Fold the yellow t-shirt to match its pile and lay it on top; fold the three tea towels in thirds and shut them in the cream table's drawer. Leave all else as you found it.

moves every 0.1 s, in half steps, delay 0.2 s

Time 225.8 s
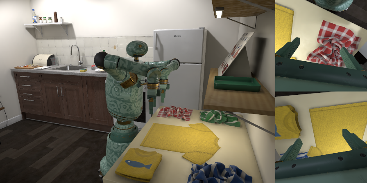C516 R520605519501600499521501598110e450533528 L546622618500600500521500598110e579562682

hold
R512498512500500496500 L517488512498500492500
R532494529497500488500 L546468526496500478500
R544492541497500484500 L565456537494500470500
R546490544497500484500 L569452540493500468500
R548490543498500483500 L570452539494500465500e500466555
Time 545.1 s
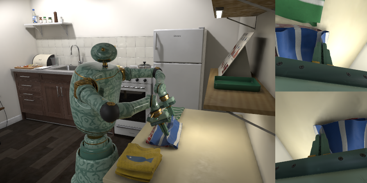C516 R539641509546587483418549531003e465588465 L558641577546587483581451469002e538578658

R469524510494500483500 L469526510494500483500
R471522510495500485500 L471520510494500483500
R473516509496500487500 L473514509496500487500
R474512511496500487500 L473512509497500488500
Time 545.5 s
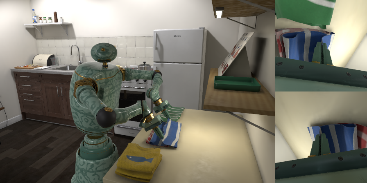C516 R533647511556580479425560528003e460594464 L552647580557579479574439472002e537584660

R478508509495500489500 L477510507497500490500
R483506506496500493500 L481506507496500493500
R490502503 L488504503498500496500
L496500502
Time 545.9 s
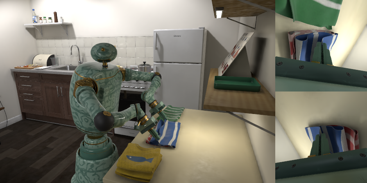C516 R528649513562575476430567526003e458597464 L548649581562575476570434474002e536588660

hold
hold
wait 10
R494498501 L495498503
R490498503500500500511 L490496503500500500511
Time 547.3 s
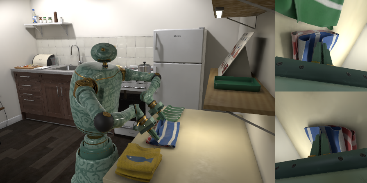C516 R528649513562574476430567526003e458598464 L547649581563574476570433474002e536588660

R492494502 L492494502
R496492502499500498517 L496490502499500498517
R495490503 L496490502e502490499
R489492505500500500504 L491492504500500500504
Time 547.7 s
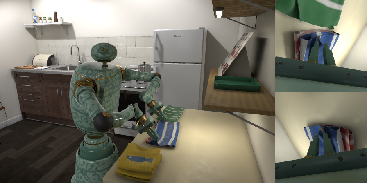C516 R527648513563574476430567526022e458597463 L546648582563574476569433474022e536588660

R483492506 L481492507
R475492508 L473492509
R468492511501500502500 L469494510501500502500
R464492513502500504504 L466494512502500504504
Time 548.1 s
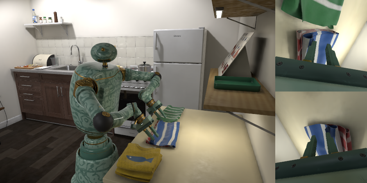C516 R523647514563574476431567526026e457597463 L543646583563574476569433474026e536587661

R461490515502500508500 L464490513502500508500
R456486515504500513500e504484498 L466484512504500513500
R452478517506500517500e509472496 L468478511506500517500
R451472517508500521504e510468497 L469472510508500521504
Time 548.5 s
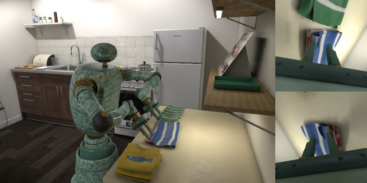C516 R515645518558578478427562527030e457596462 L536644586558578478573438472030e536586661

R454472516507500523500 L473472509509498522500
R459472516506502522500 L478472506508498521500
R474482511504502513500 L487484504504500513500
R491494504503500505500 L496494502
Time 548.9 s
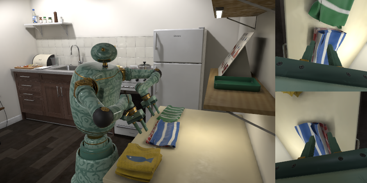C516 R505639521546587482419549531034e459589462 L530639588546587483582451470034e537578661

hold
hold
R500498500
hold
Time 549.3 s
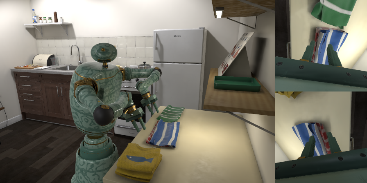C516 R504639522544588483417547531034e459588462 L530638588544588483583453469034e537578662

hold
R502498499
hold
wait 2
B499501500
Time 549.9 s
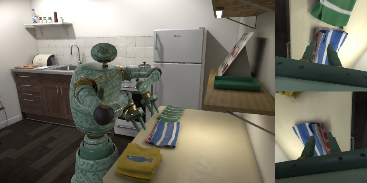C516 R505638522544588483417547531034e459588462 L530638588544588483583453469034e537578662

B497505500
B493511499
B488517499
B484523499
B481528499
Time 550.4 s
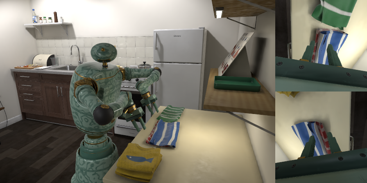C516 R504639525544588483418547531034e457588466 L529638591544588483583453469034e536578666

B479532499
B476537499
B473541498
B471543498
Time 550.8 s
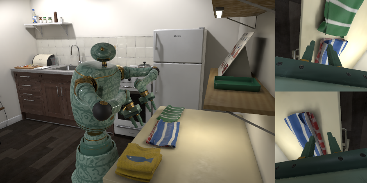C516 R501638537544588483418547532034e454588477 L526638603544588483582453469034e533578677

L498498501 B469545498
B468546498
B468548498
B468548498
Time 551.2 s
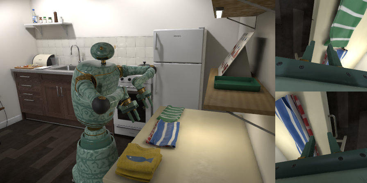C516 R494639560544588483418547532034e447588504 L520638627544588483582453468034e527578703

B469547498
B470545498
B471543499
B472541499
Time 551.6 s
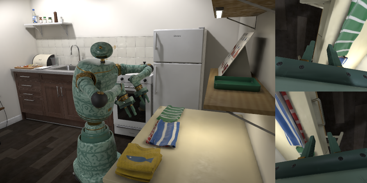C516 R488638584544588483418547532034e441588527 L514638650544588482582453468034e522578726

B475538499
B478534498
B481528498
B484522499
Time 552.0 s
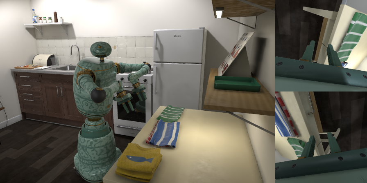C516 R484638603544588482418547533034e436588546 L510638669544588482582453468034e518578745

B488517500
B492512500
B496506500
hold
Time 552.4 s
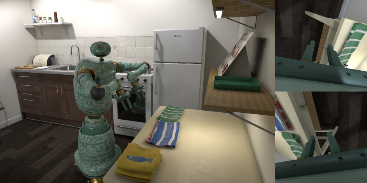C516 R481638614544588482418547533034e434588555 L507638680544588482582453467034e516578754

hold
R504516471498500496500
R508532447497498490500
R507540432497498488500
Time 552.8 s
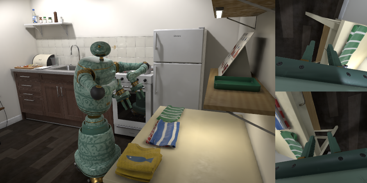C516 R481639614544588482418547533034e431589555 L507638680544588482582453467034e516578754

R506542430496498487503
R508544429494498483500
R507546428492498479500
R506546426489498474500
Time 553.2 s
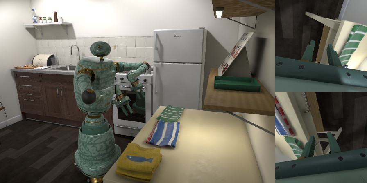C516 R483648599552583480422555530037e414595549 L507638680544588482582453467034e516578754

R504546427490500469500
R503544434490500469500
R505540442490500471500
R506536448491500473500
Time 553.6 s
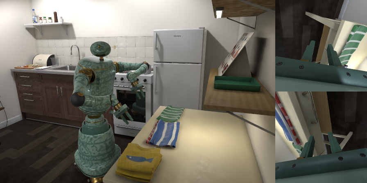C516 R484658584566570475434571525037e399597548 L507638680544588482582453467034e516578754

R507530454491500473500
R505524464493500477500
R504520471492500479500e497510504
R504516476494500483500
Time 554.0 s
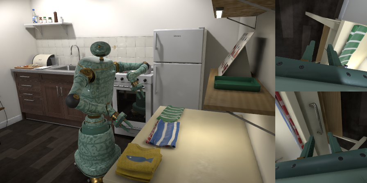C516 R485665573578555470449584519037e394600548 L507638680544588482582453467034e516578754

R505512482496500487500
hold
hold
hold
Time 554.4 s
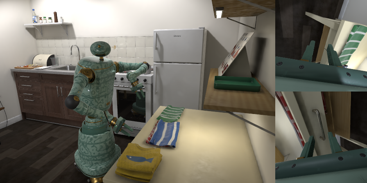C516 R486668568584544469459590516037e394602549 L507638680544588482582453467034e516578754

hold
hold
hold
R498500501
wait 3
R515508495
R531518490
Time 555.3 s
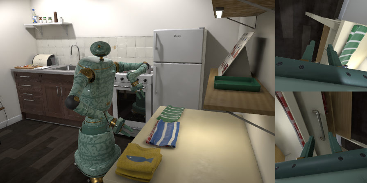C516 R486668568584544468459590516037e394602549 L507638680544588482582453467034e516578754

R539524485
R541524484500500500497
R542522486
R540520487
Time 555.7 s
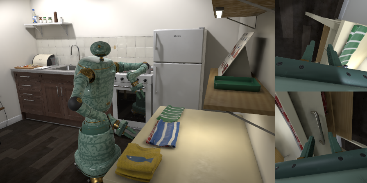C516 R494673565584544469459590516034e399605551 L507638680544588482582453467034e516578754

R538520486
R531518487500500500496
R526514489
R520508495
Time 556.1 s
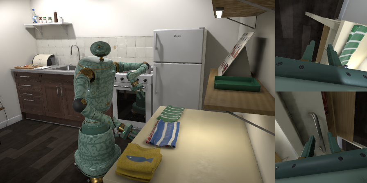C516 R502678562584544469459590516030e405609553 L507638680544588482582453467034e516578754

R512504497e514500502
hold
hold
hold
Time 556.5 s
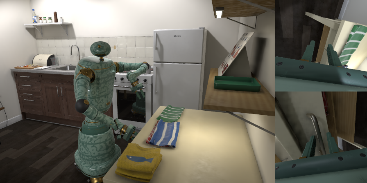C516 R505679561584544469459590516030e408609553 L507638680544588482582453467034e516578754

R498498501500500500484
hold
hold
hold
R500498500500500500486
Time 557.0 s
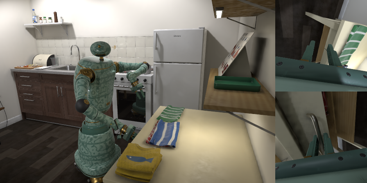C516 R505679561584544469459590516014e408609553 L507638680544588482582453467034e516578754

hold
R498500501
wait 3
R495500503
R488500503
R481500507
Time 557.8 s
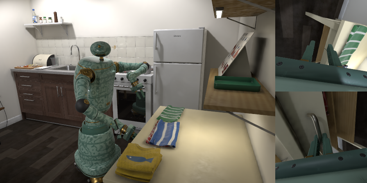C516 R505679561584544469459590515010e408609553 L507638680544588482582453467034e516578754

R476500510
R472500511
R468500511
R462500514
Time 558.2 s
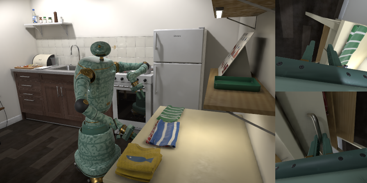C516 R502679562584544468459590515010e406609553 L507638680544588482582453467034e516578754

R459500516
R452500517
R449500518
R447500519e475494494
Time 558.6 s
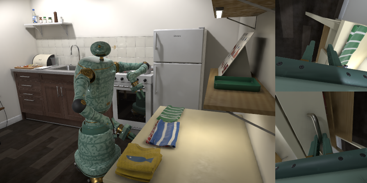C516 R495679565584544468459590515010e401609552 L507638680544588482582453467034e516578754

R445500520e475492494
R441500520e472494498
R437500522
R435500523
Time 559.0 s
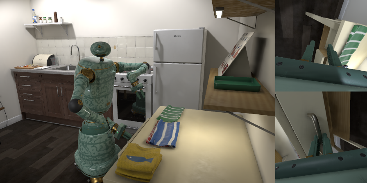C516 R485679569584544468459590515010e395608551 L507638680543588482582453467034e516578754

R437500522
R437500522
R439500521
R443500519
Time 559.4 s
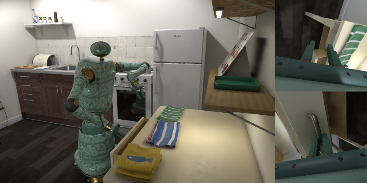C516 R474679573584543468459590515010e389607551 L507638680544588482582453467034e516578754

R448498517
R465498510
hold
hold
